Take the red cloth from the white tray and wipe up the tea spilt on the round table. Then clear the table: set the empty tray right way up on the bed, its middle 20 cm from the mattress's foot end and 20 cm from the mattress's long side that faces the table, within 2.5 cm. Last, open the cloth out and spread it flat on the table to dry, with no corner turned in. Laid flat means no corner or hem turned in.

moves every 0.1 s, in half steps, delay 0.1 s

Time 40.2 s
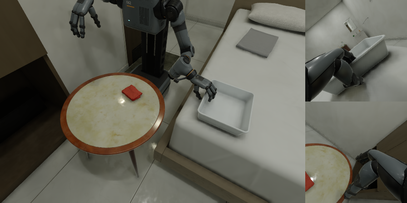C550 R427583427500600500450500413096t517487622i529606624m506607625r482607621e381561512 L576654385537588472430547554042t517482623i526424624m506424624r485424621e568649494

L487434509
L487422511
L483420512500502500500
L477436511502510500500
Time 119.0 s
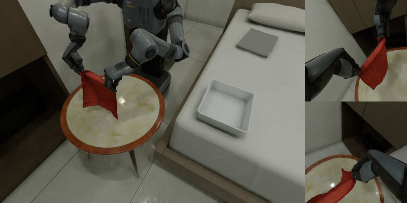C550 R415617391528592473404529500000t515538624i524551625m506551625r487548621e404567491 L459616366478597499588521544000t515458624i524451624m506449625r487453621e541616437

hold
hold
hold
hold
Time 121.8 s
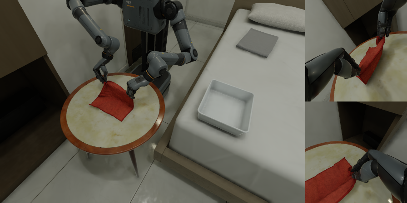C550 R431657419520587454402520495000t516538624i524551625m506550625r487548621e389576499 L476658394477597498587521544000t515458624i524451624m506449625r487453621e564639466

R530558555488502505500 L530560553
R528552551490502505500 L528554551
R525544550494500505500 L525546548
R525534546 L523536546
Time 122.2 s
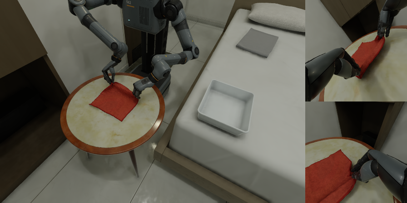C550 R437669430516584448401515494000t516538624i524551625m506550625r487548621e391581497 L482670405477597498587521544000t515458624i524451624m506449625r487453621e571643480

R523528542 L523530544
R522524540 L523526542
R520522538 L520524538
R513512525 L513514525
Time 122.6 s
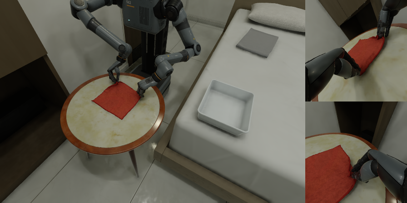C550 R442675439516583447401515494000t516538624i524551625m506550625r487548621e394586496 L487677414477597498587521544000t515458624i524451624m506449625r487453621e576643491

hold
hold
hold
R500500500
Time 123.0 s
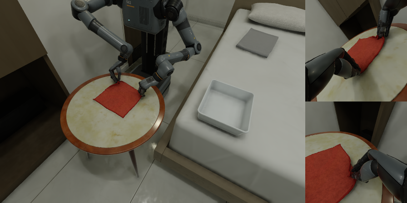C550 R443676441516584447401515494000t516538624i524551625m506550625r487548621e394587495 L488678416477597498587521544000t515458624i524451624m506449625r487453621e578643494

hold
R500500500498500500500
hold
R500500502t503519492i499489495m500496497r500503500
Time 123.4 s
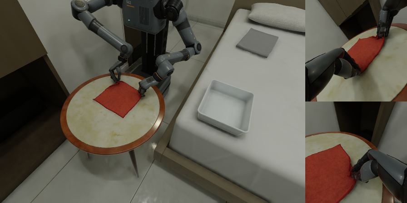C550 R443676441516583447401515493000t516538624i524551625m506550625r487548621e394587495 L488678416477597499587521544000t515458624i524451624m506449625r487453621e578643494

R498500504t502506497i500503500m500505499r499511501
R499500506t501493499i501512500m500514500r499514501
R499500506t501490500i501514500m500514500r499514500
R497500510t501488501i501513499m500511500r499510499
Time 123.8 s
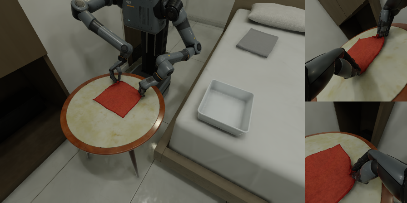C550 R443676442516583447401515493005t517536623i524557625m506559625r487557622e394587496 L488678416477597499587521544000t515458624i524451624m506449625r487453621e578643494

R496498515t500494501i501506500m500504500r499509500
R494498521r499507500 L500500500
R495496529i500499500
R493488531504498502500
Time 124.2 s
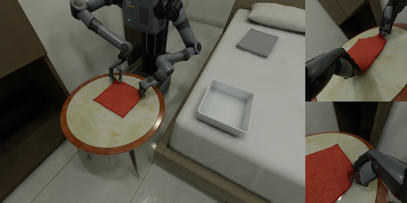C550 R442676446516583447401515493022t517528624i525566625m506566625r486567621e393586496 L488678416477597499587521544000t515458624i524451624m506449625r487453621e578643494

R493476527512494503500r500499500
R494462523521488504500r500497500
R496452521527484505500
R497460512521488504500
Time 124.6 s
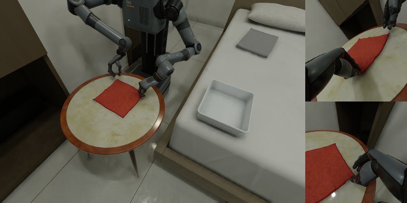C550 R441670452517589457402513489021t517528624i525565625m506566625r486567621e390581499 L488678416477597499587521544000t515458624i524451624m506449625r487453621e578642494

hold
R500498500502498500500
hold
L500500500
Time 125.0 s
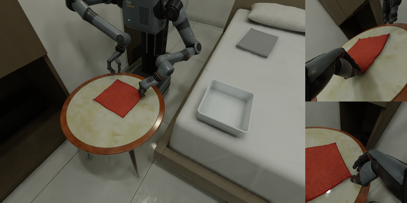C550 R441666453518592464402514485021t517528624i525565625m506566625r486566621e388576500 L488678416477597499587521544000t515458624i524451624m506449625r487453621e578643494

hold
R498490498502498502500t500495500i501505500m500505500r500505500 Lt504481492i499509496m500504497r500497501
R496476496505492506500t500489500i501511500m500511500r499511500 L502502502t502500498i501493501m500490500r499488502
R496464496507488509500t500485500i501515500m500514500r499511500 L504502502t501521500i502475502m500477501r498472501
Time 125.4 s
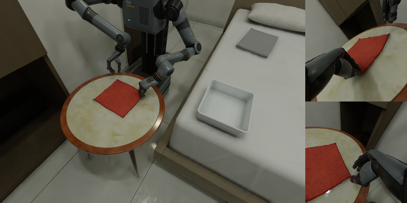C550 R441665453518592465402513484026t517526624i525568625m506568625r486568621e388575500 L488678416477597499587521544000t516459624i524451624m506449625r487451621e578643494

R497460494507486509500r499511500 L506500501t501526500i503470501m500473501r497470500
R497460494507486509500 L506500501t501526500m500482499r498479499
R497462494507486509500m500502500 L504500504i501486498m500489499
R497462494507486507500 L504494504r500497499
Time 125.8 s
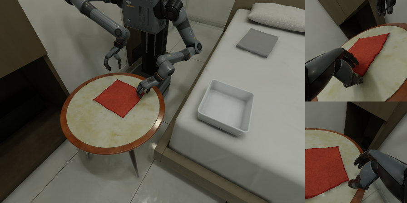C550 R440657452514595472404507475051t517513624i527581625m506580625r484581621e388569502 L490678417477597498587521544045t517484624i526423626m506423625r485421622e578642495

R497462494509486507500 L509484505t500502500m500497500
R495462494507486509500 L511470505
R495462494507486509500 L513458505
R497462494507488509500 L514444499500496498500
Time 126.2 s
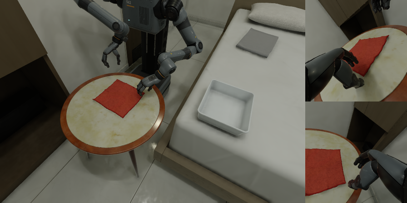C550 R439648451511597479406503465052t516512624i527581625m506581625r484581621e387562504 L492674417477597498587521544052t517488624i527419625m506419625r484419621e580641495

R497460494507488509500 L513428489498490496500e505494487
R498470496507490505500 L508416481493488495500e500498478
R498486498 L507410475493486495500
R498496498500498500500 L507406473493484495500
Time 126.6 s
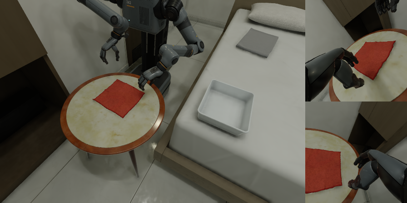C550 R438641451507599485409500457052t516512624i527581625m506581625r484581621e387557506 L494657414480598494585520549052t517488624i527419625m506419625r484419621e581639493

L507408473493484495500
L506428481496488496500
L503466492
L500492498
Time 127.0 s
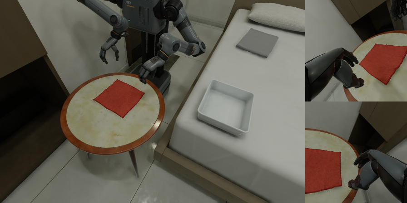C550 R438641451507598484410500457052t516512624i527581625m506581625r484581621e387557506 L496640409484598488580520557052t517488624i527419625m506419625r484419621e581637484

hold
hold
L500500500498500500500
hold
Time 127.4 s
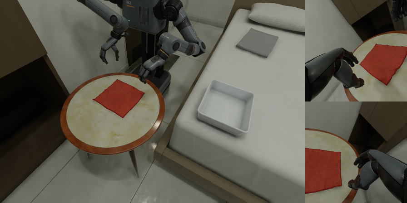C550 R438641451507598484410500457052t516512624i527581625m506581625r484581621e387557506 L496640409484598488580520557052t517488624i527419625m506419625r484419621e581637483

hold
hold
hold
hold
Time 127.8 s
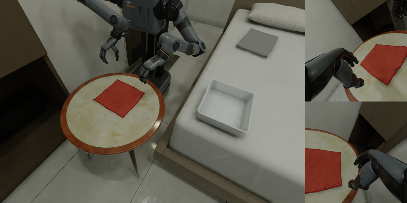C550 R438641451507598484410500457052t516512624i527581625m506581625r484581621e387557506 L496640409484598488580520557052t517488624i527419625m506419625r484419621e581637484

hold
hold
hold
hold
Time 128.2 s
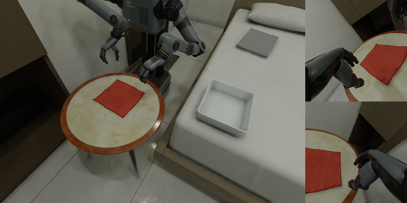C550 R438641451507598484410500457052t516512624i527581625m506581625r484581621e387557506 L496640409484598488580520557052t517488624i527419625m506419625r484419621e581637484

hold
hold
hold
hold
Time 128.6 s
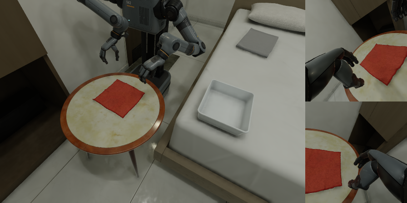C550 R438641451507598484410500457052t516512624i527581625m506581625r484581621e387557506 L496640409484598488580520557052t517488624i527419625m506419625r484419621e581637484

done
